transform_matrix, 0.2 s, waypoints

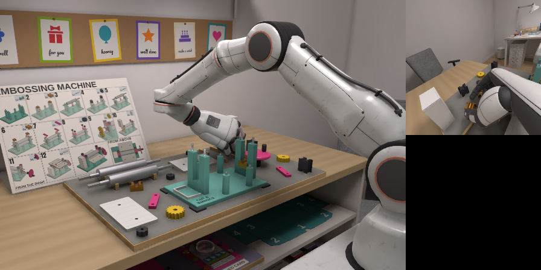R 706 -196 53, 32 -63 -71, -89 -45 -1, 13, tips 21 42 177, 25 90 178, 7 62 106, -14 57 94, -30 56 84. Base. Camera -160 634 415, 75 -61 -27, -63 -78 2
matrix: 0.316 -0.892 0.323 0.706 -0.632 -0.452 -0.630 -0.196 0.708 -0.005 -0.706 0.053; gripper: 0.013; thumb: 0.021 0.042 0.177; index: 0.025 0.090 0.178; middle: 0.007 0.062 0.106; ring: -0.014 0.057 0.094; little: -0.030 0.056 0.084
base: 0.000 0.000 0.000

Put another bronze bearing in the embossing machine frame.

matrix: 0.317 -0.892 0.323 0.705 -0.631 -0.452 -0.630 -0.196 0.708 -0.005 -0.706 0.038; gripper: 0.014; index: 0.025 0.091 0.178; middle: 0.006 0.062 0.106; little: -0.029 0.055 0.084
